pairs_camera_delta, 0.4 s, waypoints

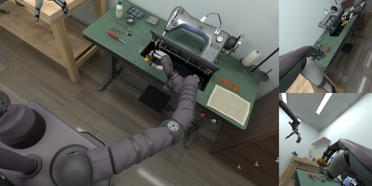R 52 -196 990, -79 -39 47, 2 -78 -63, 16, tips 15 23 140, 22 55 139, 5 54 139, -13 52 135, -27 53 121. L -433 -376 856, -14 48 87, -87 37 -34, 114, tips 15 25 137, 21 -109 140, 4 -110 141, -13 -110 136, -28 -109 119. Camera 1646, 14 -48 -87

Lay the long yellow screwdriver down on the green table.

R: position x=-12 y=+13 z=-20 rotation rx=+0.1 ry=+0.1 rz=-0.1 grip=-15 thumb thumb_x=-1 thumb_y=+31 thumb_z=-10 index index_x=-2 index_y=-16 index_z=-8 middle middle_x=+0 middle_y=-14 middle_z=-8 ring ring_x=+0 ring_y=+0 ring_z=+1 little little_x=+0 little_y=+0 little_z=+0 | L: position x=+0 y=+0 z=+0 thumb thumb_x=+0 thumb_y=+0 thumb_z=+1 index index_x=+0 index_y=+0 index_z=+0 middle middle_x=+0 middle_y=+0 middle_z=+0 ring ring_x=+0 ring_y=+0 ring_z=+0 little little_x=+0 little_y=-2 little_z=-1
